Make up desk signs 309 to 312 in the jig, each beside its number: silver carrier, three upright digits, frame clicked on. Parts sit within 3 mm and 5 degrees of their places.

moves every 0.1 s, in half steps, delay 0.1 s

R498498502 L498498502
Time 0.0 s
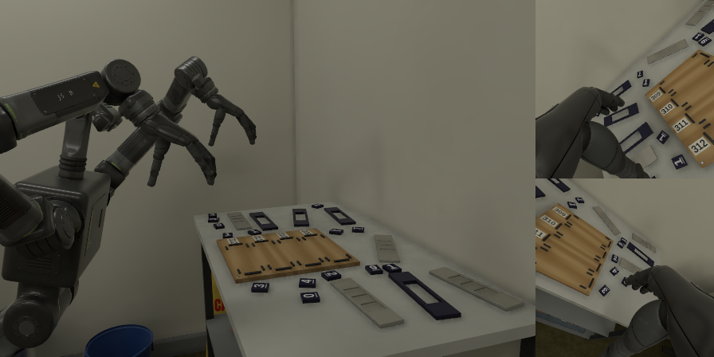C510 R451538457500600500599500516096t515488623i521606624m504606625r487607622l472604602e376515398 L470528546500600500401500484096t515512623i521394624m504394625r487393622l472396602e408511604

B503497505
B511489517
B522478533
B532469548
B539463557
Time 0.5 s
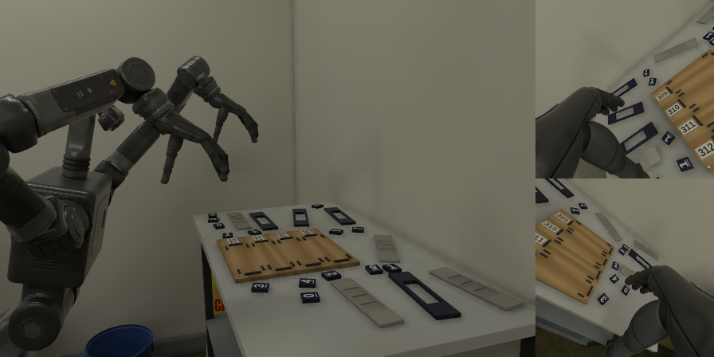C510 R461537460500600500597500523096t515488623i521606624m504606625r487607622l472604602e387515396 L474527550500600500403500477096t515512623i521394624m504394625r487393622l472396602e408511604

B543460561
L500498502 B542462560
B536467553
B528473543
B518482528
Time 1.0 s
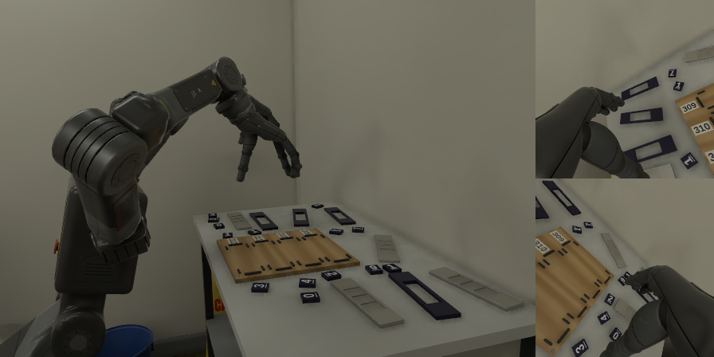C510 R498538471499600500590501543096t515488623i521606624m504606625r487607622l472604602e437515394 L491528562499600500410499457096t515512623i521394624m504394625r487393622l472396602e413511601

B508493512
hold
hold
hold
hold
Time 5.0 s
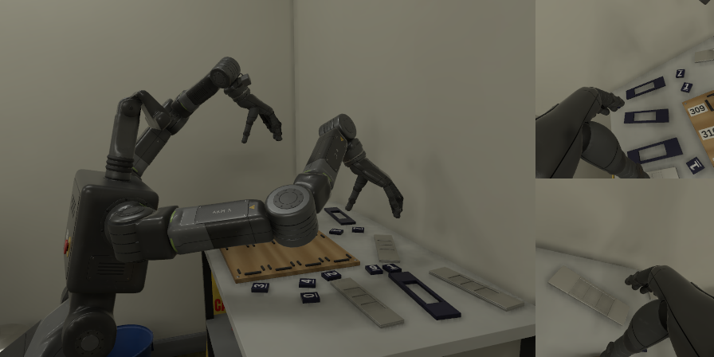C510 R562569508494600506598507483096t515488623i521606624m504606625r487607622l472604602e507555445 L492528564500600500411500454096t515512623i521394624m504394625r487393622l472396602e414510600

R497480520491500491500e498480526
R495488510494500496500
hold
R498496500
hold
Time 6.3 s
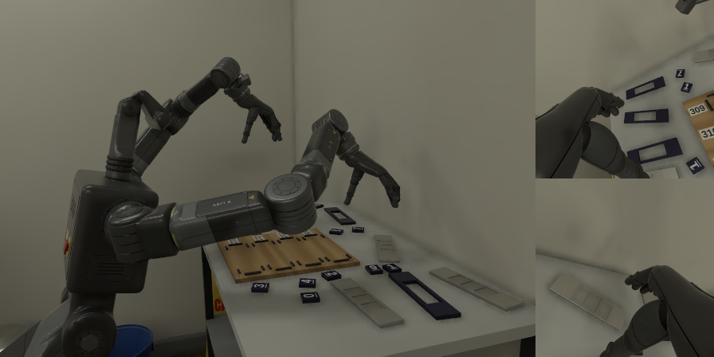C510 R562566511499600500598500482096t515488623i521606624m504606625r487607622l472604602e506550450 L492528564500600500411500454094t515512623i520394624m504413624r487404623l472400604e414511600

Lm502520462r503531449l505544453
Ll502516461
Lm500501494l500500480
hold
Lm500500499r500500499l501500498
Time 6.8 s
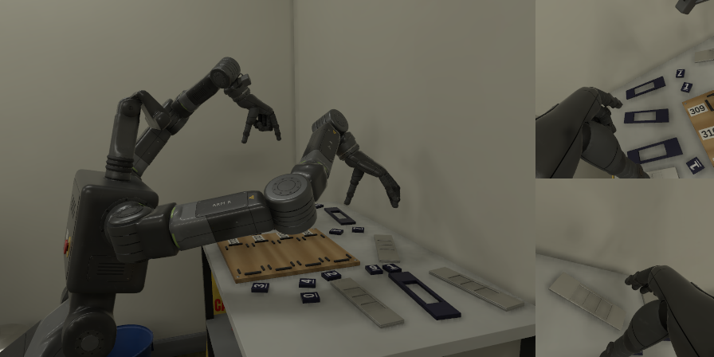C510 R562566511499600500598501482096t515488623i521606624m504606625r487607622l472604602e506550450 L492528564500600500411500454072t515512623i515395624m506456575r490460567l478461563e414511600

Ll501500499
hold
Rm500499500
Ri498500500m500488501r500494501l500499500
Ri496500500m500457488r500467498l502482507
Ri495500500m501443464r502439474l505451500
Rm502459455r502447453l507439474
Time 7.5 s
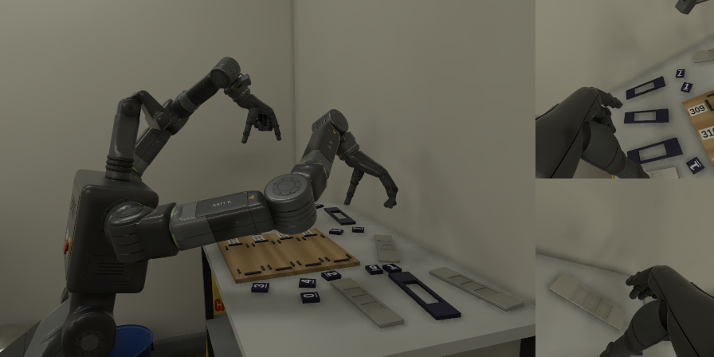C510 R562566511499600500598501482086t515488623i518605624m504573619r487582621l473592607e506550450 L492528564500600500411500454072t515512623i515395624m506456574r490460566l479461560e414511600

Ri498500500m502482467r504473453l505458452
Rm501496487l503486463
Rm500498493r500499492l500500482
Rr500500498l500501496
Rm500500497r500500498l500501497
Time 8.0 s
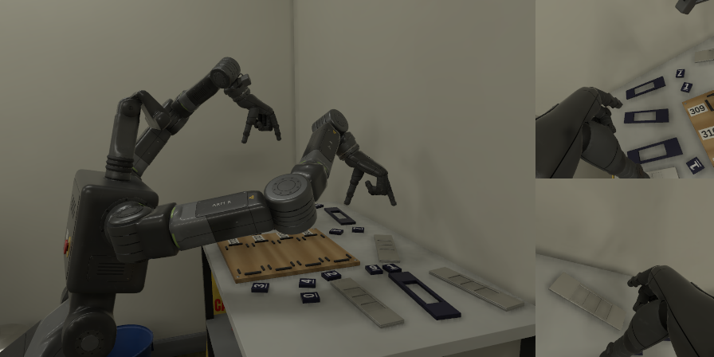C510 R562566511499600500598501482072t515488623i515606624m506543576r490540570l478538562e506550450 L492528564500600500411500454072t515512623i515395624m506456574r490460566l479461560e414511600

Rr500500498
Rr500500498
Rr500500498l501500500
hold
R498498500500500498500t500505501i500495501 L496502502t500495502i500511502
R500502500t500511502i500490502 L492510505t500489502i500517500
R504510502t500512501i500488501 L483530513500504500500t500489501i500515496
R508518504t500511499i500487494 L474558524500508500500t500490499i500511489
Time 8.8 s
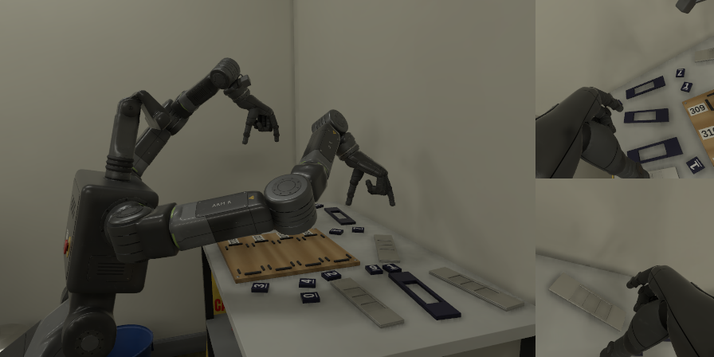C510 R562566511500600500598500482063t515493624i515600625m506544574r490540567l479539560e506551450 L491529564500600500411500454061t515507624i515406625m506456574r490460566l479461560e414511601

R514528507t500510493i500489490 L464588536500510500500t500491495i500505492
R518538507t500509489i500495493 L455610545500510500500t500490489i500502495e455560577
R521546509t500503494i500497495 L451622547500512500500t501486497i501508498m500500499r500500499l500500499e445568579
R522544507t500502496i500499499 L449622547500514500500t500502502i500500499m500501500e441572573
R522548507t500504499i500496498m500500499r500500499l500500499 L449624547500514500500t500501498m500500501e440578566
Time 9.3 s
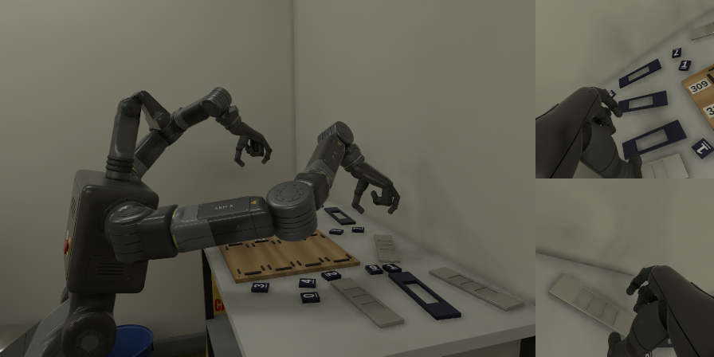C510 R567575512500600500598500482039t515510616i515584616m506544574r490540566l479539560e507555451 L483552573500600500408500461036t516489617i515419615m506456574r490460566l479461560e404523617

R522548505t499502498i500500499m501500500l500500499 L449628547500512500500t499496496i500502499m500500499e434580560
R522554505t500500498m500500501l501500500 L453628543500512500500t500483494i501514497m500500497r500499498l501499498e441582548
R520554505m500500501l500500501 L460622538500510500500t499500498i500499500m499500500r500500501l501500500e444574539
R512550505t500499499 L470598528500508500500t500507497m500500501l500500501
R506538500 L481566517i499491501m500500502
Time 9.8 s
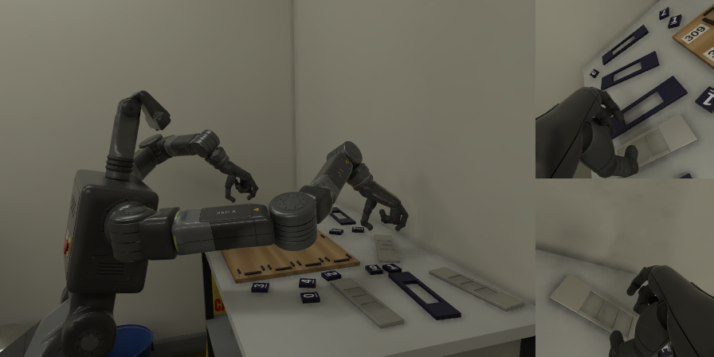C510 R572588514500600500598500482037t515511613i515583615m506544575r490540566l479539559e508561453 L471584585501600500404501472024t515480615i516426613m506457573r490460565l479461558e389543631

R502520498 L492532507500502500500t500504499
L496512502
hold
R498498500 L498498498
hold
hold
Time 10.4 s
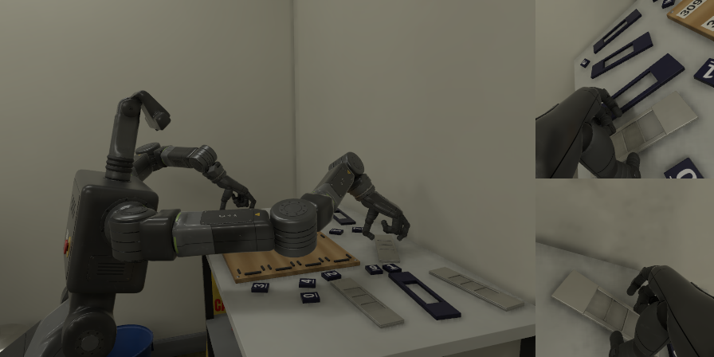C510 R573594515500600500598500482037t515511613i515583615m506544575r490540566l478539560e508564453 L469593587500600500404500474037t515489613i515418614m506457574r490460566l478461560e385548633

hold
R496496498 L498496498
L498494498
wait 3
R500510500
R502520500502500500500
